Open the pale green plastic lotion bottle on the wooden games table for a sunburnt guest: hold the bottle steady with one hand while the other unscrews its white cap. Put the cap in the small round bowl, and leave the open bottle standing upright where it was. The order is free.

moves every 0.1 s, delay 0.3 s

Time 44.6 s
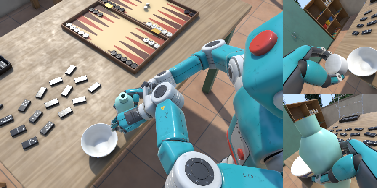C555 R485669352455531416412499547052t509497582i514561584m502558584r491559581l480558573e565652395 L486649325469595510589525538028t510490582i515451583m504453583r494472537l486472534e524612277

R481505530500502500500 L487515502496517504500
R482507529500503500500 L487516502496517504500
R484510527501503500500 L488517501495517503500e500508498
R488512520501502500500 L488518501495518503500e500508500
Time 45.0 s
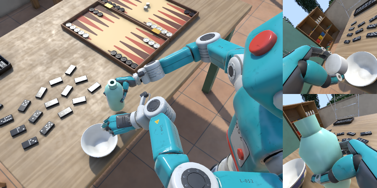C555 R476670365452531418413498550052t509497582i514561584m502558584r491559581l480558573e559647397 L480654326466593514594533512028t510490582i515451583m504453583r494472537l486472534e523615273

R493513514 L487519502495517503500
R497512507500501500500 L489519501495515502500
R500509502 L491517501495514502500
R501505500 L494513500496511502500
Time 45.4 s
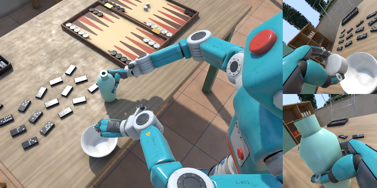C555 R469675377449532420415498553052t509497582i514561584m502558584r491559581l480558573e551645396 L474662327465592516592537485028t510490582i515451583m504453583r494472537l486472534e523619272

R502501499501501500500 L496509500497507501500
L498506500498504500500
Rt502544492i499478499r502492499l500499500
hold
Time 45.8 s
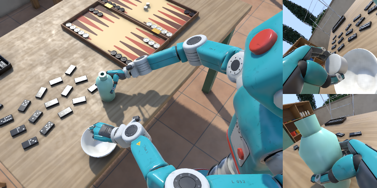C555 R467679380449531420416498553052t510497582i514561584m502558584r491559581l480557573e549647393 L469669328466592516585538464028t510490582i515451583m504453583r494472537l486472534e523624273

hold
Rt501530499i500487501m501489498r500494500 L501503499499500497500
Rt500507501i500498501m500497500r500499500l500499500 L500509499497500494500
Rt500498500i500501500m500501500r500501500l500501500 L500515499496500492500e501506514
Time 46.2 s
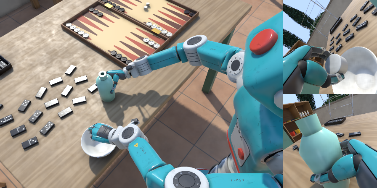C555 R467679380448532421416498554051t510497582i513559584m502558584r492559581l480557572e549647393 L468671329466593516584537460028t510490582i515451583m504453583r494472537l486472534e523625274

Rt500497500i500501500m500504500r500504500l500503499 L500520500496500490500e502513517
Rt500496500i500505498m500509500r500509500l500508497 L501523500496500491500e503519518
R503498500t500491495i501523487m500525491r500519495l499518489 L502522500497500494500e504521517
R507495506t500483487i501525482m500524489r500524489l498523483 L503519499498500496500e506520513
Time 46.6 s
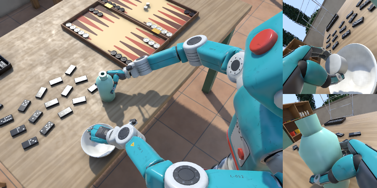C555 R467679380448532421416498554057t510494581i513563584m502558584r492559581l480558572e549647393 L468675329473596512587529459028t510490582i515451583m504453583r494472537l486472534e523625277

R512492514t499483484i501521484m500517490r500517490 L503515499e505518511
R517486521501500498500t500491492i500506493m500509493 L503511499e505514508
R519480527503500497500t502491494i500501500r500504496l500503496 L503507499500500500500e504510506
R520474527505500496500i500498502
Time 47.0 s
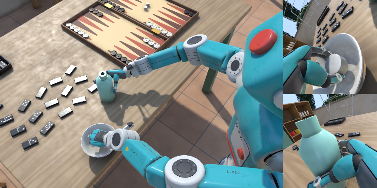C555 R468679381448532421416498554063t510483577i513582576m502579578r492577577l480574564e550646394 L467685329484598508589518458028t510490582i515451583m504453583r494472537l486472534e525633283

R519471524507500495500r500502498
R516471520508500494500
R513474515509500494500l500501498 L504499498
R509479509508500495500
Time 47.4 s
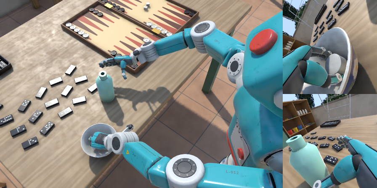C555 R475671392450537422416499554063t510476570i514588569m502588571r492587569l479582555e555636401 L467689329484598507589517458028t510490582i515451583m504453583r494472537l486472534e526637285

R507484505506500497500
R505491502
hold
R502499499500500500500
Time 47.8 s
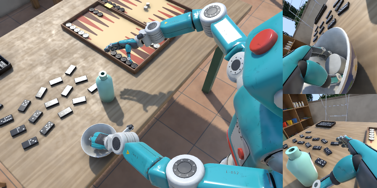C555 R480661399453551428416500554063t510475570i514587570m502588571r491588568l480582556e560624404 L467689329484598507589517458028t510490582i515451583m504453583r494472537l486472534e526637285

hold
hold
hold
hold
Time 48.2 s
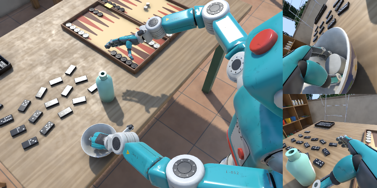C555 R480659400454553429416500554063t510475570i514587570m502588571r491588568l480582555e561622404 L467689329484598507589517458028t510490582i515451583m504453583r494472537l486472534e526637285

R503500498 L504498498
R504500497 L505497498
hold
hold
